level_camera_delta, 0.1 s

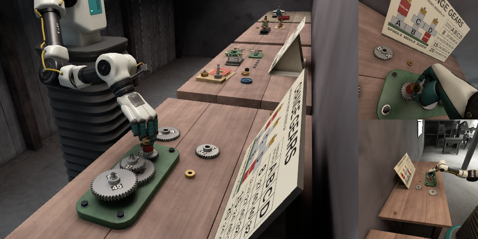R -104 406 713, 0 100 1, 71 0 -70, 13, tips 14 26 125, 15 65 126, 6 44 74, -10 40 66, -21 39 59. Base. Camera 1354, -1 44 90, 100 3 0

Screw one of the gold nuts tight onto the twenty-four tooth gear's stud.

R501500501500541500487t504525492i504478492m500500497r500500497l500500497 B500500500
